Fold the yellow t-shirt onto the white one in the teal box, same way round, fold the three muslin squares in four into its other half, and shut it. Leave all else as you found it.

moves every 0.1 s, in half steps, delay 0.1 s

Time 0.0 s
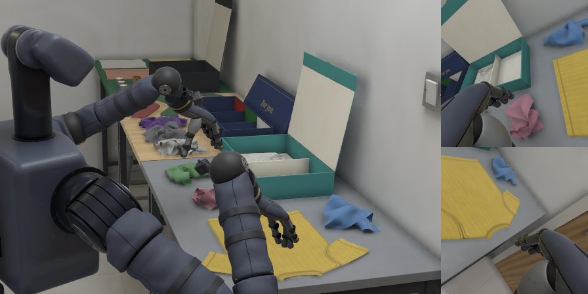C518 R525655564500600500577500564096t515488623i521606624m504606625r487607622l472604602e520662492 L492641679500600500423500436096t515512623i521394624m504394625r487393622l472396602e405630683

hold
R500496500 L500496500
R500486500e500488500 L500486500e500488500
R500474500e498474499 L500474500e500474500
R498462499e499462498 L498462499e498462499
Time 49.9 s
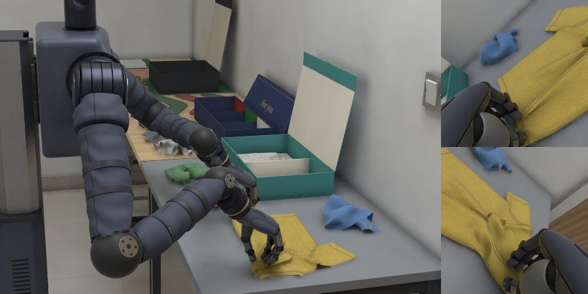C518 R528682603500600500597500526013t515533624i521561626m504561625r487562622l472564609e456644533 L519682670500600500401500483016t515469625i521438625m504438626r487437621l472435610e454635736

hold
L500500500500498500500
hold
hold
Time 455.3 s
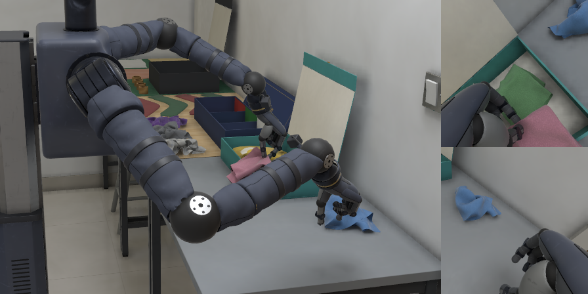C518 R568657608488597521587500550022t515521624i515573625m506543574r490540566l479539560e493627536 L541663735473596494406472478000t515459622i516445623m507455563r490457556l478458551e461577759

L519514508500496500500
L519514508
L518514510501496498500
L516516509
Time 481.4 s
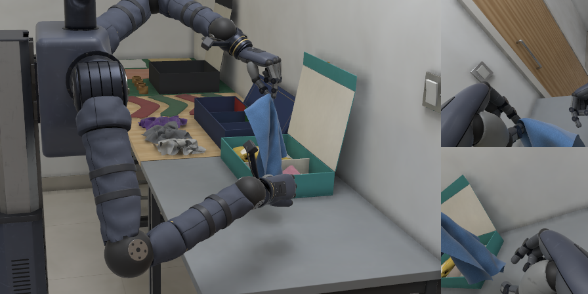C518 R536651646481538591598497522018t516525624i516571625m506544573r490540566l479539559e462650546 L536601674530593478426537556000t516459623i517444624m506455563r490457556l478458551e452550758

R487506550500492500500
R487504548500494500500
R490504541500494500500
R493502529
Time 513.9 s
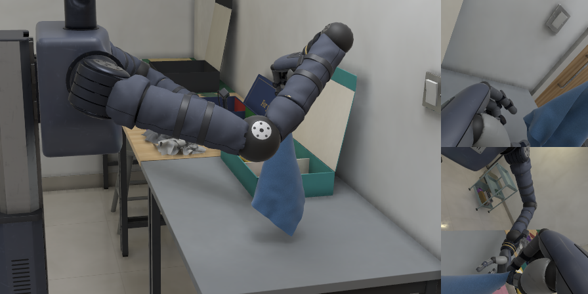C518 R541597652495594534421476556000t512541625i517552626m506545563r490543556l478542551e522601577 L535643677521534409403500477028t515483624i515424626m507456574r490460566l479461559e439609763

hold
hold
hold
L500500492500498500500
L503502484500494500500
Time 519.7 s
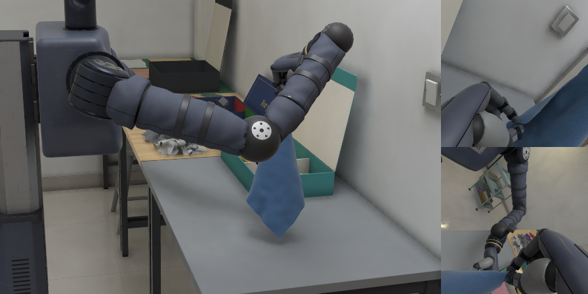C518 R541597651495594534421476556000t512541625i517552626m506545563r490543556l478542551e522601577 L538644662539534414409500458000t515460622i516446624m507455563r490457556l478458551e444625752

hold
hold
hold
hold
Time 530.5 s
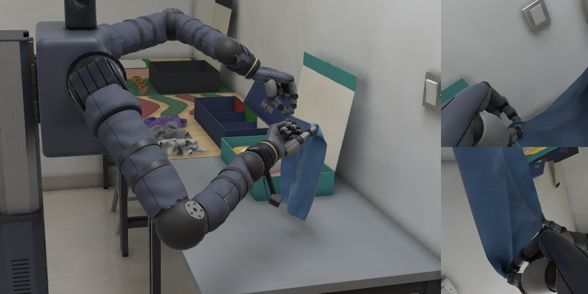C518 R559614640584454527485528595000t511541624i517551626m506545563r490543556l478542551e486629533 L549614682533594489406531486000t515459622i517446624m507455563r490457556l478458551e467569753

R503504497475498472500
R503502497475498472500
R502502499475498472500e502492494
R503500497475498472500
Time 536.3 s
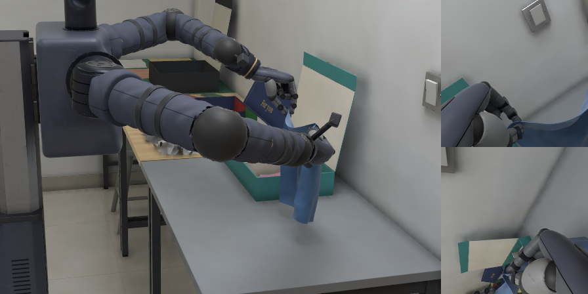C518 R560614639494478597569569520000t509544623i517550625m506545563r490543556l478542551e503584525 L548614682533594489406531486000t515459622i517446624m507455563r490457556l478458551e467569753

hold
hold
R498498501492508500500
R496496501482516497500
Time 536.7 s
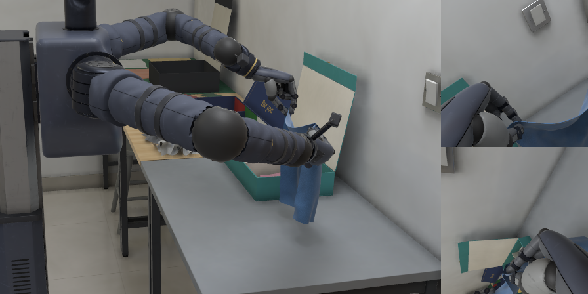C518 R560614639494478597569569519000t509544623i517550625m506545563r490543556l478542551e502583525 L549614682533594489406531486000t515459622i517446624m507455563r490457556l478458551e467569753

R496494499476518495500e490500491 Le500502500
R496496499475516492500
R496498499476514491500e497504497
R498496499476512489500
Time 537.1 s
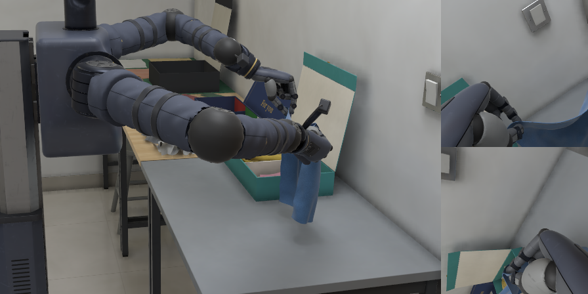C518 R560614639506495600574568499000t509544623i517550625m506545563r490543556l478542551e501584524 L548614682533594489406531486000t515459622i517446624m507455563r490457556l478458551e467569753

R500494500474510488500
R498496499475508486500
R498496499476504484500
R500496500477500485500
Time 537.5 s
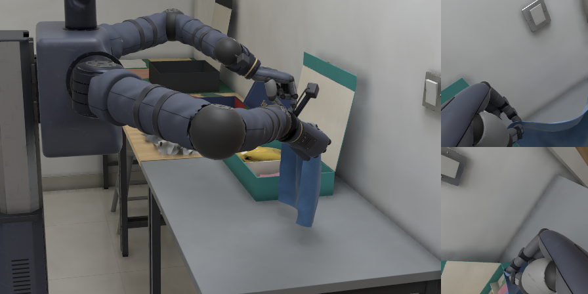C518 R560614638513512598579558482000t508544623i517550625m506545563r490543556l478542551e502581525 L548614682533594489406531486000t515459622i517446624m507455563r490457556l478458551e467569753

R500498500484500491500
hold
hold
R500498500
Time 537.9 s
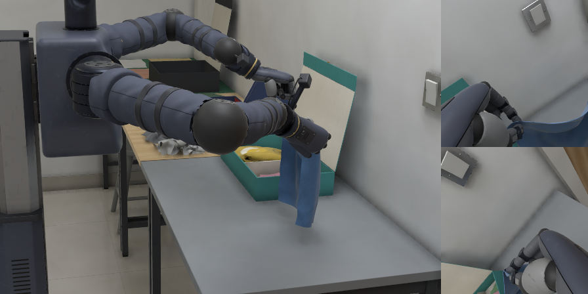C518 R560614638514521597582552477000t508544623i517550625m506545563r490543556l478542551e503580525 L549614682533594489406531486000t515459622i517446624m507455563r490457556l478458551e467569753

hold
hold
hold
Re495528496
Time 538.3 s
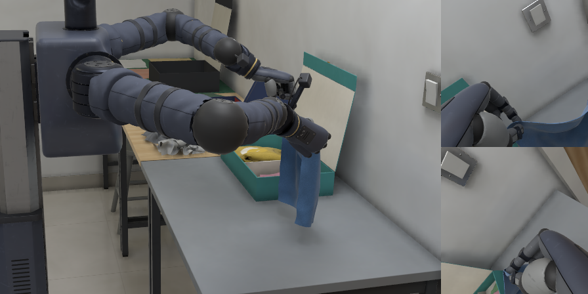C518 R560614638514521597582552477000t508544623i517550625m506545563r490543556l478542551e503580525 L548614682533594489406531486000t515459622i517446624m507455563r490457556l478458551e467569753

Re493544496
Re492548498
R500500500e492546498
Re492546500 Le501492498
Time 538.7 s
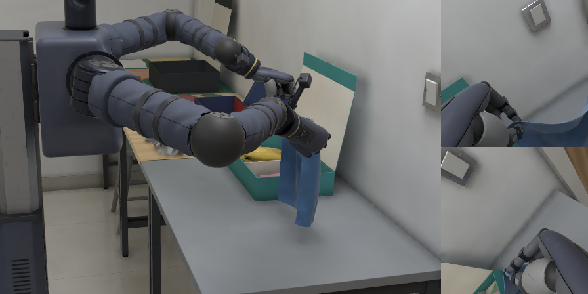C518 R560614638514521597582552477000t508544623i517550625m506545563r490543556l478542551e501590525 L548614682533594489406531486000t515459622i517446624m507455563r490457556l478458551e467569753

Re491546502
Re491548503
Re490550505
Re489552509
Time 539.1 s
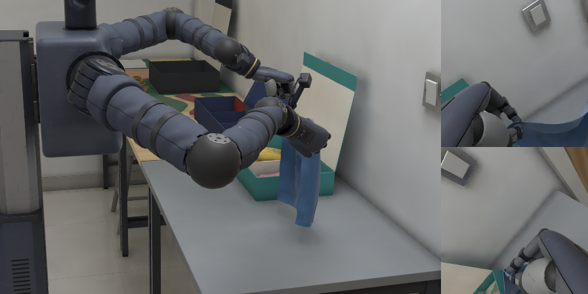C518 R560614638514521597582552477000t508544623i517550625m506545563r490543556l478542551e500600526 L548614682533594489406531486000t515459622i517446624m507455563r490457556l478458551e467568753

Re488554511
Re487556515
Re487558517
Re485560523
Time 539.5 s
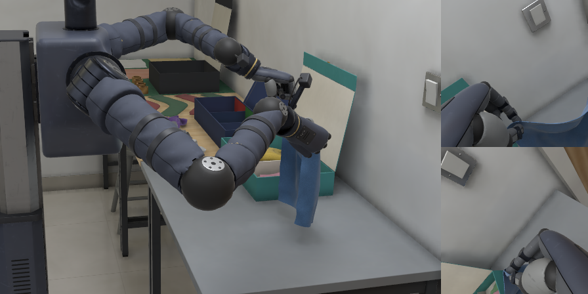C518 R560614638514521597582552477000t508544623i517550625m506545563r490543556l478542551e497611529 L548614682533594489406531486000t515459622i517446624m507455563r490457556l478458551e467568753

Re485562529
Re486552525
hold
hold
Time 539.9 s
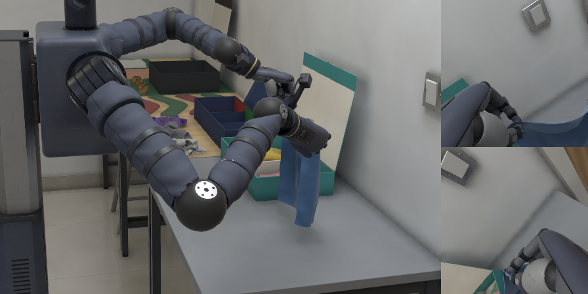C518 R560614638514521597582552477000t508544623i517550625m506545563r490543556l478542551e494621533 L548614682533594489406531486000t515459622i517446624m507455563r490457556l478458551e467568753

hold
hold
R500498500490496491500
R501496498479492481500
R501496498473488477500
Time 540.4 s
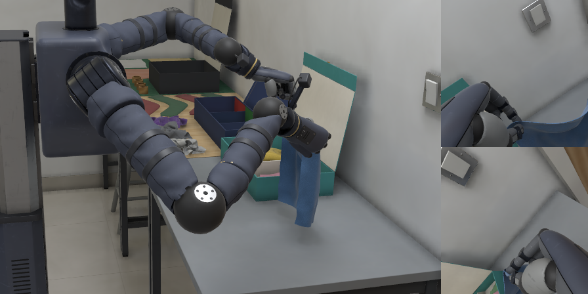C518 R560614638513525596585547476000t508544623i517550625m506545563r490543556l478542551e495619533 L548614682533594489406531486000t515459622i517446624m507455563r490457556l478458551e467568753

R501496498473488477500
R502496499473486477500
R500496500475486478500
R500496500475486478500
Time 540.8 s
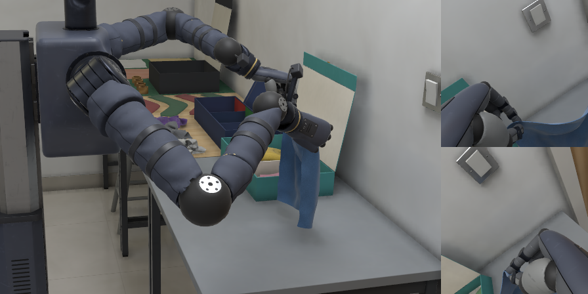C518 R560614638510541591594527478000t508544623i517550625m506545563r490543556l478542551e498615532 L548614682533594489406531486000t515459622i517446624m507455563r490457556l478458551e467568753

R500496500475486480500
R502496501473486479500
R500496500473484479500
R500496500475484480500
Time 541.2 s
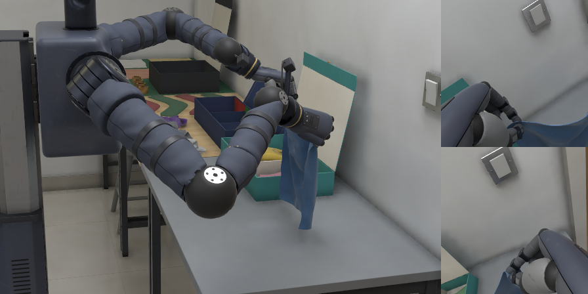C518 R560614638508556582598508484000t508545623i517550625m506545563r490543556l478542551e500611532 L548614682533594489406531486000t515459622i517446624m507455563r490457556l478458551e467568753

R501496498475486480500
R501498498475486480500
R500496500474484482500t509512496
R500498500472482481500
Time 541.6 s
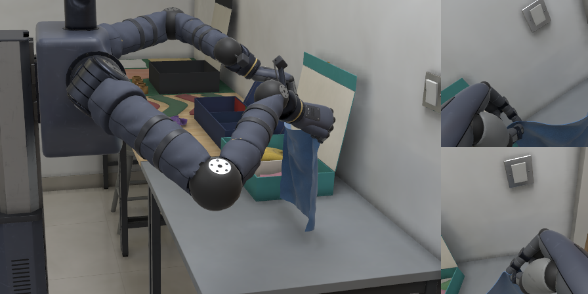C518 R560614637509570571600492496000t507545623i517550625m506545563r490543556l478542551e502608532 L548614682533594489406531486000t515459622i517446624m507455563r490457556l478458551e467568753

R500496500472482481500
R498498499474484482500
R498496499474484482500
R500498500474482482500
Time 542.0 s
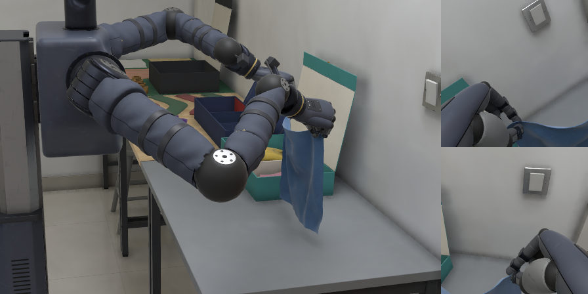C518 R560614636511581557597479511000t507546623i517549625m506545563r490543556l478542551e504604533 L548614682533594489406531486000t515459622i517446624m507455563r490457556l478458551e467568753

R500498500474480484500
R500498500476480484500
R500496500477482485500
R500498500486490490500
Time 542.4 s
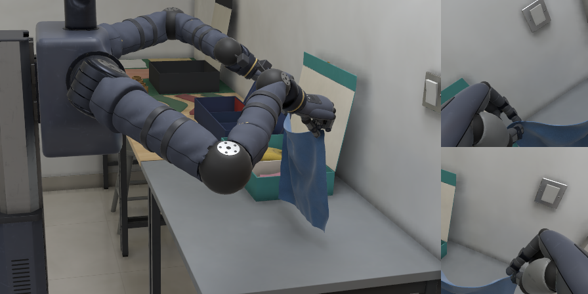C518 R561614636515589543591471529000t507546622i517549625m506545563r490543556l478542551e506600534 L549614682533594489406531486000t515459622i517446624m507455563r490457556l478458551e467568753

R498500499495496496500
hold
Ri502488495
hold
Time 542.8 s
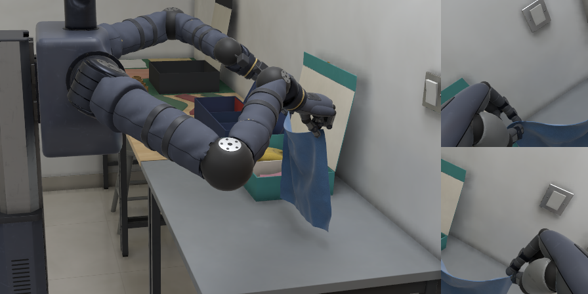C518 R561614635516590539589469534000t507546622i518548625m506545563r490543556l478542551e506600534 L548614682533594489406531486000t515459622i517446624m507455563r490457556l478458551e467568753

hold
hold
hold
hold
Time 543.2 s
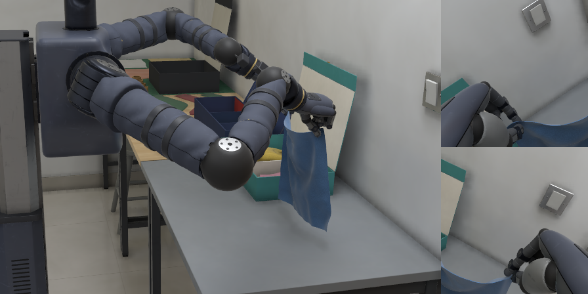C518 R561613635516590540589469534000t508547622i521546624m506545563r490543556l478542551e506600534 L548614682533594489406531486000t515459622i517446624m507455563r490457556l478458551e467568753

hold
hold
hold
hold
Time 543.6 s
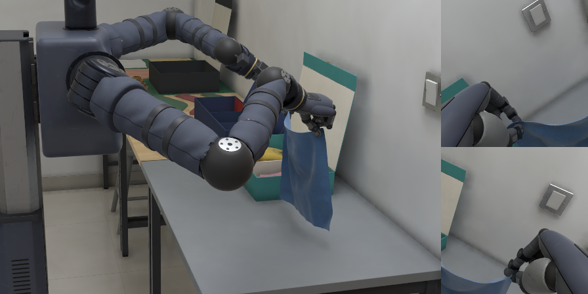C518 R561613635516590540589469534000t508547622i521546624m506545563r490543556l478542551e506600534 L548614682533594489406531486000t515459622i517446624m507455563r490457556l478458551e467568753

R512504502498500499500 L511504505502500501500
R525510501498502501500 L520510510501498502500
R531516501496502501500 L527518514503496505500
R533522502496504501500 L528522517503496505500
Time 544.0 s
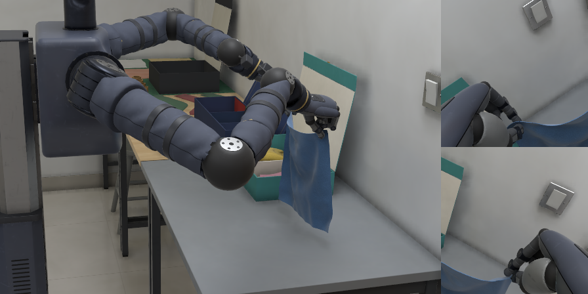C518 R565616636516591538590471533000t508547622i521546624m506545563r490543556l478542551e508600536 L552616684531595491406529485000t515459622i517446624m507455563r490457556l478458551e469569752

R523524501495504503500 L519522512503498503500
R506526500495502503500 L505524506503498503500
R489526497 L488526498501498502500
R475528492499500502500 L475528494
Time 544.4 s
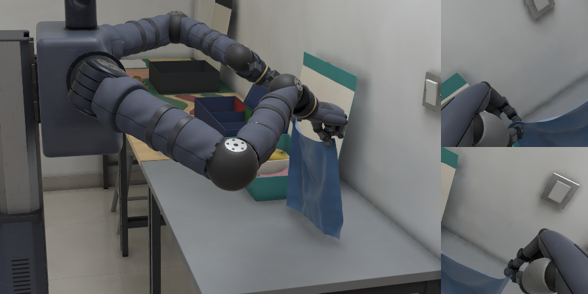C518 R567621635515593535590473533000t508547622i521546624m506545563r490543556l478542551e508602537 L554621686529596493405527484000t515459622i517446624m507455563r490457556l478458551e470571751

R467528490 L469528493499500502500e494508506
R467528490499500502500 L467528490e497508503
R467526492499500504500 L467526490499500504500e497508503
R467524492499500504500 L467526492501500504500
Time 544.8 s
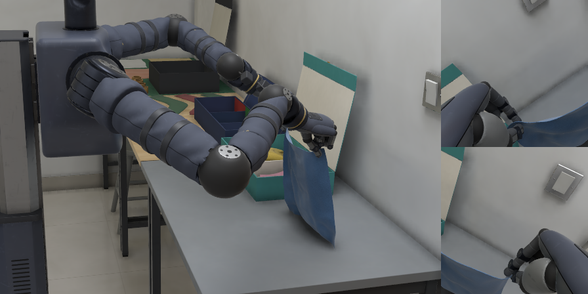C518 R560627633514593534591475533000t508547622i521546624m506545563r490543556l478542551e505604533 L547627684527596492405526484000t515459622i517446624m507455563r490457556l478458551e469574752

R467524492497500503500 L469524493501500504500
R469522491499500504500 L469522493499500504500
R469524493498500506500 L467522492499500504500
R469524493 L467524490499500504500
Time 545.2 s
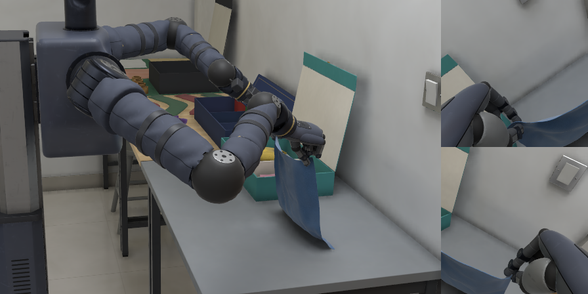C518 R553632632511594533592478533000t508547622i521546624m506545563r490543556l478542551e502605530 L540632682524597492404523483000t515459622i517446624m507455563r490457556l478458551e468576753

R469524493499500504500 L469524491500500506500
R469526491498500506500 L471526493
R469526491 L469526491499500504500e502508501
R469526493499500504500 L469524493499500504500
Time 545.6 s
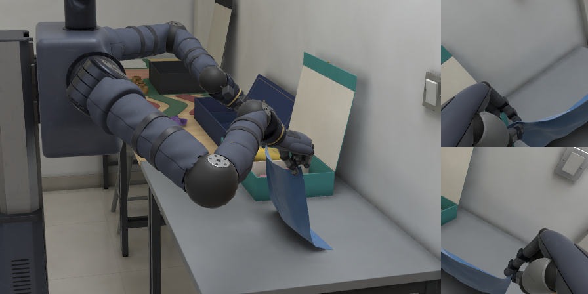C518 R547638630508594532592481533000t508547622i521546624m506545563r490543556l478542551e499606528 L533638680521597492403520483000t515459622i517446624m507455563r490457556l478458551e468579754

R471524493498500506500 L469524493498500506500
R471526493 L471526493498500506500
R471526491496500505500 L473528492500500506500
R471528493 L473528492500500506500
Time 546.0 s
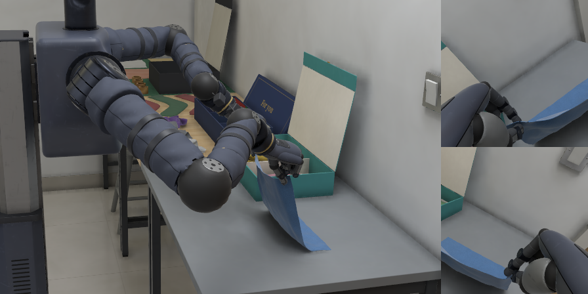C518 R540643628505595531593484533000t508547622i521546624m506545563r490543556l478542551e496608526 L527643679518598491403516483000t515459622i517446624m507455563r490457556l478458551e468582754

R473528492498500506500 L471528491
R471528493498500506500 L471528493498500506500
R473526494498500506500 L473528494498500506500
R473528494498500506500 L473528494498500506500e501512496
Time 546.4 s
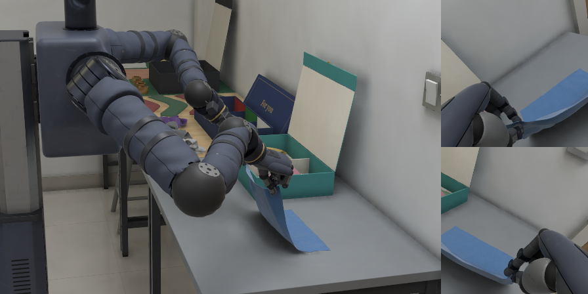C518 R534649627501595530593488534000t508547622i521546624m506545563r490543556l478542551e494609524 L521649677514599490402512483000t515459622i517446624m507455563r490457556l478458551e467586754

R475530492498500508500 L473530492500500506500e506508495
R475530492498500508500 L475530492500500508500
R475530492498500506500 L475530492498500508500
R476530495498500506500 L477528493498500506500
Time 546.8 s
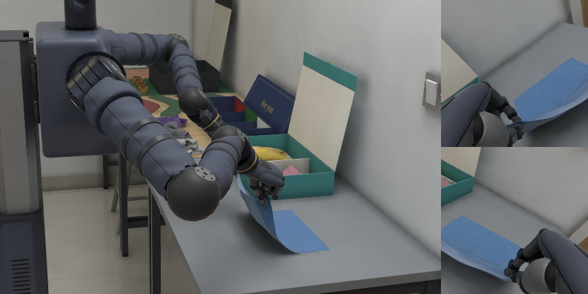C518 R529655625497596528594493534000t508547622i521546624m506545563r490543556l478542551e491611523 L515656675509599489402507483000t515459622i517446624m507455563r490457556l478458551e468588753

R480526496496500505500 L480526496500500506500
R486518498497500503500 L486518498
R492510498 L494510498499500502500
hold
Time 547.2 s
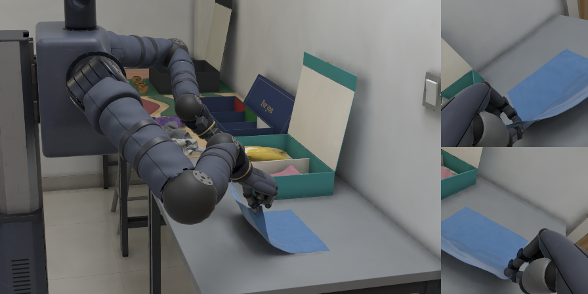C518 R525660624494596527594496534000t508547622i521545624m506545563r490543556l478542551e490612523 L512660675506599489402504483000t515459622i517446624m507455563r490457556l478458551e468591752

hold
R500498500
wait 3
R508498500499500502500 L508496502499500502500
R518496501499500504500 L515494505499500504500
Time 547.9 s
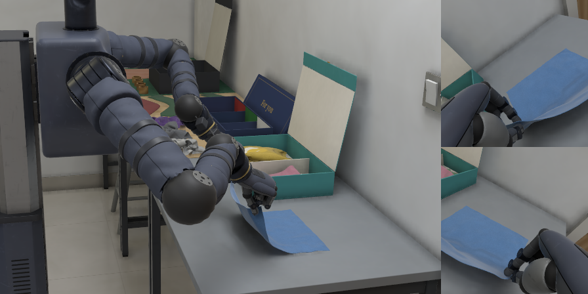C518 R525660624494596527594496534000t508547622i521545624m506545563r490543556l478542551e491612523 L512660674505599489402503483000t515459622i517446624m507455563r490457556l478458551e468591752

R530494503498500506500 L527494508498500506500
R538494505500500508500 L534494510500500508500
R542494506498500508500 L538494512500500508500e507478498
R542496506498500508500 L538496512498500508500e507478496
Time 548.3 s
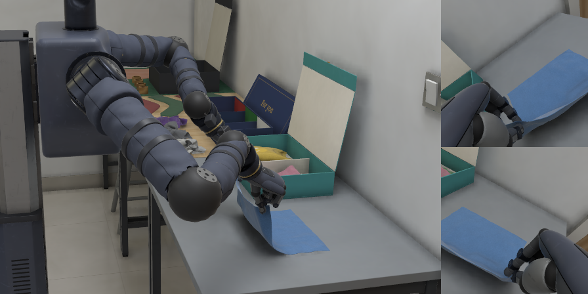C518 R532659625489596526594501534000t508547622i521545624m506545563r490543556l478542551e494610526 L518658676501599488402499483000t515459622i517446624m507455563r490457556l478458551e469588752

R539498508498500508500 L538500512498500508500
R539500508497500510500 L538500512498500508500
R541504510497500510500 L539502510500500508500
R541508510498500508500 L539506510499500510500
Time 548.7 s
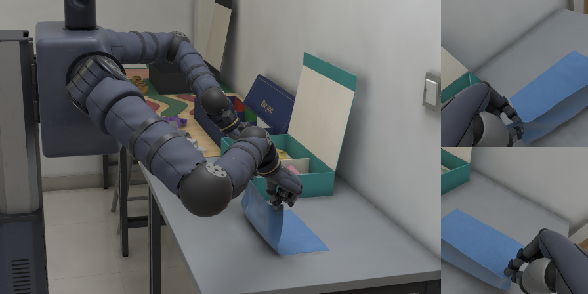C518 R540658627483596524594508534000t508547622i521545624m506545563r490543556l478542551e499610531 L526658679495599487402492483000t515459622i517446624m507455563r490457556l478458551e471585751

R539510510496500507500 L539510510497500510500
R539510510495500509500 L539512510497500510500
R538512512497500510500 L537514509499500510500
R536514511498500508500 L534514510500500508500e515496486
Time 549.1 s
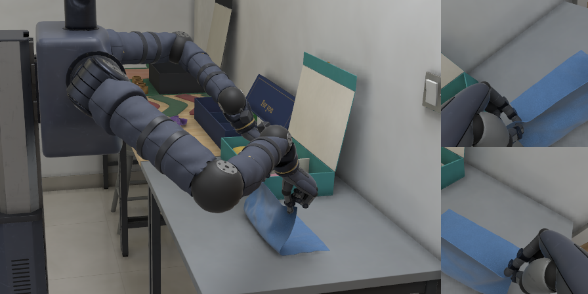C518 R549661629477595521593515534000t508547622i521545624m506545563r490543556l478542551e504611537 L534661681487598485403485483000t515459622i517446624m507455563r490457556l478458551e474585748

R535518509498500508500 L533516510498500508500
R535520509498500508500 L533520510498500508500
R534522510496500507500 L531524507500500508500
R533526510496502507500 L531526507500500508500
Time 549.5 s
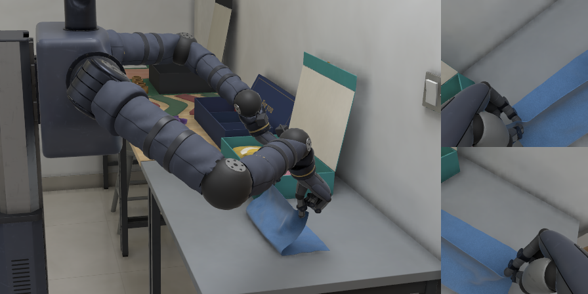C518 R556665631471594519592522534000t508547622i521545624m506545563r490543556l478542551e508612544 L541665683481597484404478483000t515459622i517446624m507455563r490457556l478458551e477587744

R531528507498502508500 L529528509498500508500
R529530507498500508500 L527530508498500508500
R527530508498500506500 L525528506500500506500
R525530508497500503500 L524530505499500504500
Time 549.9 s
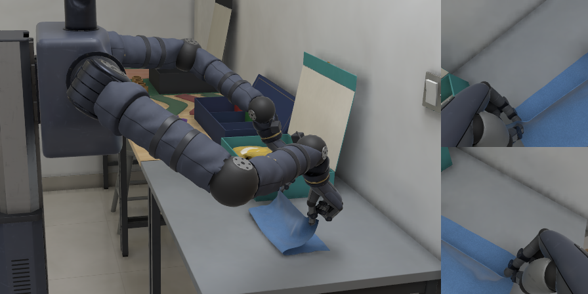C518 R562671632465592517590528533000t508547622i520545624m506545563r490543556l478542551e511614551 L547671684475595483405472484000t515459622i517446624m507455563r490457556l478458551e480590740

R524530505497500503500 L523530507499500504500
R524532505499500504500 L522532509500500506500
R523534507498500506500 L521534506e514516473
R521534506 L520534504499500504500
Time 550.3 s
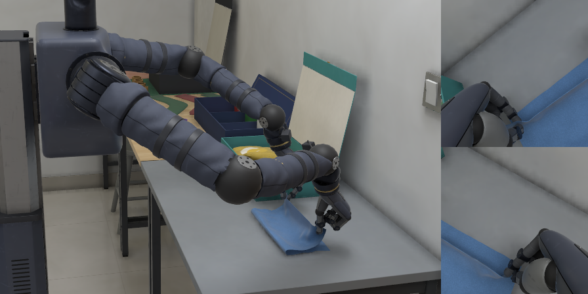C518 R568677634462591516589532532000t508547622i520545624m506545563r490543556l478542551e512616558 L552677686471594483407468484000t515459622i517446624m507455563r490457556l478458551e483595734

R515528505499500504500 L514530502499500504500
R510522503 L510520503
L504510501
hold
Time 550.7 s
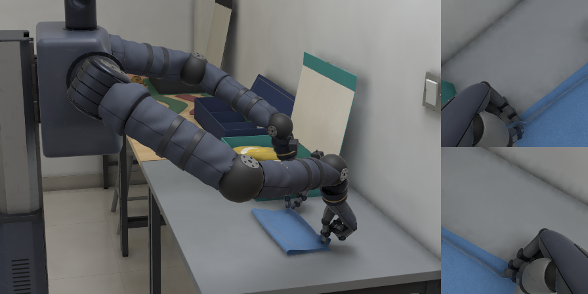C518 R571683635459590515588534532000t508547622i520545624m506545563r490543556l478542551e513617562 L555683686469593482407466484000t515459622i517446624m507455563r490457556l478458551e484598731

R501500498 L500500500
R501500498
hold
L498500499
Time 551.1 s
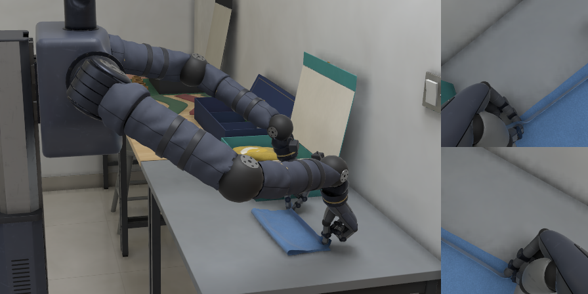C518 R571683635459590515588534532000t508547622i520545624m506545563r490543556l478542551e513617562 L555683686469593482407466484000t515459622i517446624m507455563r490457556l478458551e484598731

L496498499
L494498498
Li501509497
R502498501t508501499i498498498m500500502r500499502l500499501 L499498502t500499499i500503498m500500502r500501502l500501501
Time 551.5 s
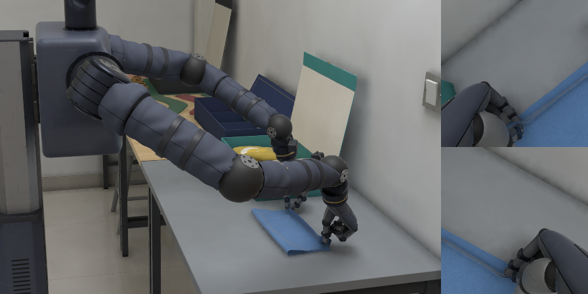C518 R571683635460590515588534532000t508547622i520545624m506545563r490543556l478542551e513617562 L554683686469593482407466484000t515459622i517446624m507455563r490457556l478458551e484598732

R506496502t507486502i496514502m500500505r500499503l501499503 L503496503t500511502i499491501m500501504r500501504l501502505
R508494502t507476502i495525502m500497509r500498508l501498507 L506494502t500518502i499483501m499501509r500503507l501501505
R506494502t509474503i496529502m500498508r500499505l500499504 L506494500t500518502i499483502m499501506r500502507l501502507
R506494502t504483501m500499504 L506494502m500500503r500501505
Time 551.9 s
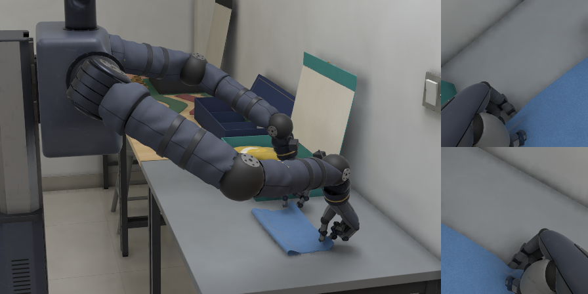C518 R572682635460590515588534532013t514526624i516567626m506542571r490541563l478540556e514617563 L555682686469593482407466484016t515475624i516431625m506457570r490460563l479460557e484598731

R506494502t501494500i499506500m500500502r500500502l500500502 L506494502t500504500m500500502
R505494504t499500500i500500501m500501502 L506494502m500500502r500500502
R505494504i500498500r500500502 L506496502m500500502r500500501
Rt500501500r500500502l501500501 Lm500500502
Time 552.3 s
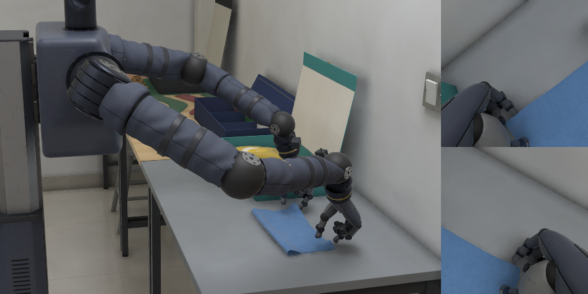C518 R573681635459590515588534532022t515521624i515573626m506543574r490541564l478540558e514616564 L556681687469593483407466484022t515479624i515427626m506457572r490460566l479461559e484597731

Rr500499501 L501498498
Rr500499501
Rl500499501
R500498500 L502498501
R506492500501500498500 L506492502501500498500
